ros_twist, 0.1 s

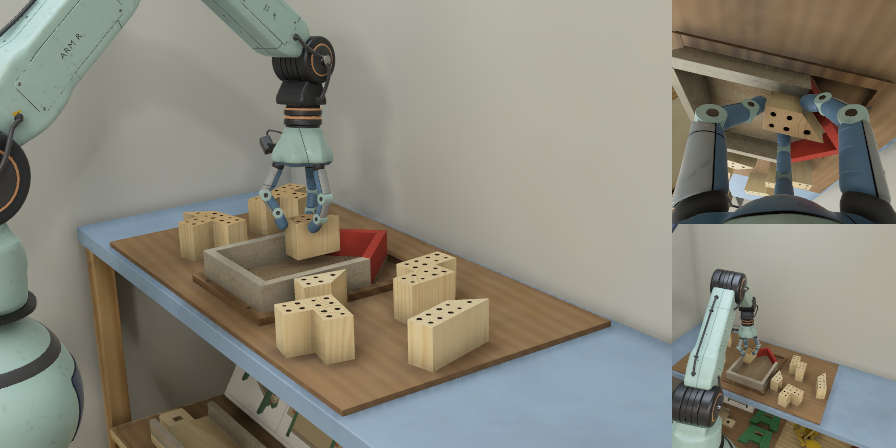R 477 164 83, -12 -12 -99, 97 -23 -9, 42, tips 0 -29 145, 26 14 146, -24 14 146. Base. Camera -122 -1272 576, 40 87 -31, 90 -43 -4

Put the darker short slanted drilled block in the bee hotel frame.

twist: {linear: {x: 0.000, y: 0.000, z: 0.000}, angular: {x: 0.00, y: 0.00, z: 0.00}}
gripper: {position: 0.029}
thumb: {thumb_x: 0.000, thumb_y: -0.050, thumb_z: 0.010}
index: {index_x: 0.071, index_y: 0.031, index_z: 0.020}
middle: {middle_x: -0.061, middle_y: 0.020, middle_z: 0.010}
cmd_vel: {linear: {x: 0.000, y: 0.000}, angular: {z: 0.00}}
